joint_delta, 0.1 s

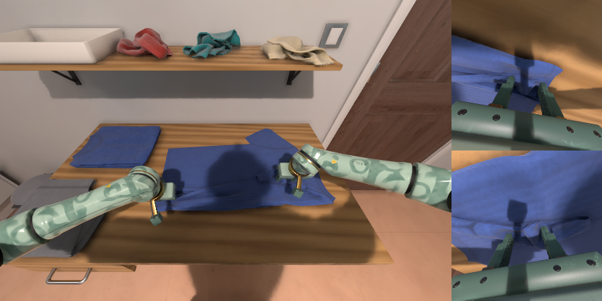R joints 76 46 -93 96 -147 73 -139, 553 -242 788, 35 0 -94, 1 100 0, 51. L joints 48 47 -65 113 65 -96 95, 472 220 782, 34 2 -94, -8 100 -1, 44. Torso joints 293. Base. Head 0 45. Camera 165 0 1331, 71 0 -70, 0 -100 0

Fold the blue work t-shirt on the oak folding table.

R501500500500501500499497 L502498500496504498499503 B500500500
